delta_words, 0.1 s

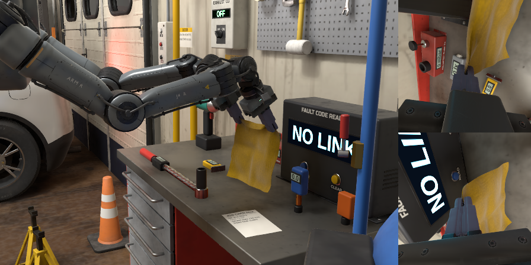R 217 273 1284, 48 84 24, -76 54 -38, 3. L 134 281 1449, 48 84 25, -75 54 -38, 3. Base. Camera 493, 0 22 98, 100 0 0

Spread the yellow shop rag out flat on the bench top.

R right 40 up 11 away 21 tipaway 4 tipright 8 close 3 L right 40 up 11 away 20 tipaway 4 tipright 8 open 3 B500500500
